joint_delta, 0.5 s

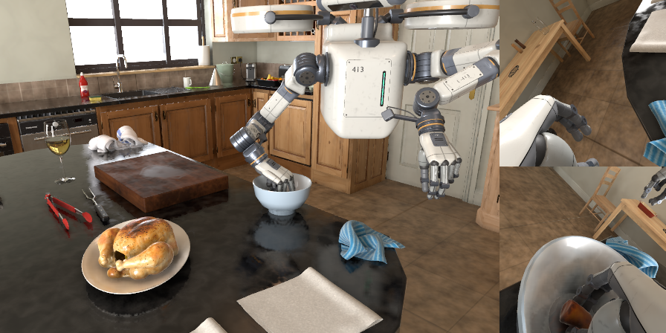R joints -31 33 26 116 81 -87 -71, 235 -258 33, -5 9 -100, 36 93 6, 22, tips 15 23 125, 24 62 125, 6 60 126, -10 43 56, -22 42 51. L joints 107 34 -124 120 50 -67 106, 448 96 152, 1 0 -100, -99 -11 -1, 29, tips 15 -25 124, 23 -69 125, 7 -69 125, -10 -40 66, -21 -39 60. Torso joints 718. Camera 1382 -249 511, -95 -9 -31, -9 100 -2

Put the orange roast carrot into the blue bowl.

R500500501501500500501507t500495500i500505500m500504500r500500500l500500500 L500500500500500500500501t500500500i500500500m500500500r500500500l500500500
